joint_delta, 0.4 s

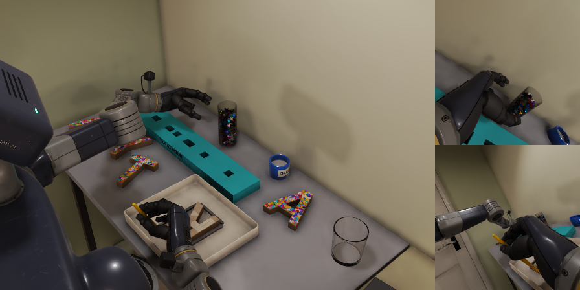R joints 71 51 -122 123 0 13 103, 305 61 170, -24 96 -16, 83 28 48, 4, tips 15 35 125, 21 54 126, 4 53 124, -13 51 122, -28 50 109. L joints 8 86 114 47 -25 -68 -29, 734 361 118, 49 -79 -38, -85 -53 0, 84, tips 15 2 124, 24 -96 126, 6 -96 125, -10 -40 66, -21 -39 59. Torso joints 461. Base. Camera -89 -632 926, 53 60 -59, 73 -68 -2

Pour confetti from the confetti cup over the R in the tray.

R493511514518508484507496t501517494i499491497m501495498r500498499 L500500500500500500500499t500500500i500501500m500500500r500500500l500500500 B500500500
